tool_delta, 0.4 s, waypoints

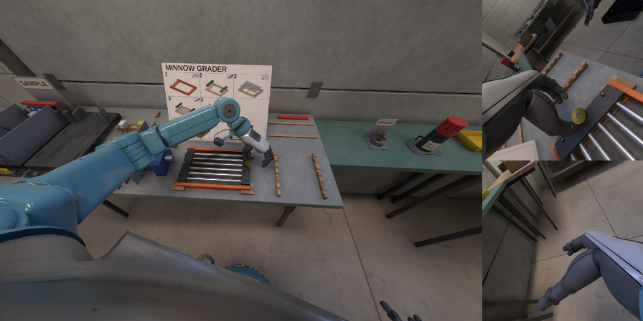R 425 587 -61, 6 49 87, 86 42 -29, 96, tips 15 -12 123, 21 106 124, 4 106 125. L 56 470 362, 0 100 0, -97 0 25, 48, tips 12 -12 124, 24 -75 126, 6 -76 126. Base. Head 18 52. Camera 1370, 0 79 61, 100 0 0

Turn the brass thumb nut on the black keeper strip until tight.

R500500500 L508487500500500487493t503493500i500500500m500500500 B500500500 E499500
